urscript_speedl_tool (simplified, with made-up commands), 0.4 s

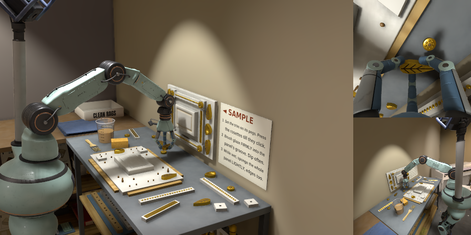R -55 692 1864, 0 100 0, 83 0 56, 36, tips 0 -26 146, 22 12 147, -23 13 147. Base. Camera 755, 0 27 96, 100 -1 0

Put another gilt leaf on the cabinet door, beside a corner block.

speedl(in_tool([0.178, -0.142, -0.003, 0.00, 0.00, 0.79]), a=5)
rq_move(218)
set_thumb([0.000, 0.000, 0.000])
set_index([-0.007, 0.000, -0.002])
set_middle([0.004, -0.005, 0.000])
set_base([0.000, 0.000, 0.000])
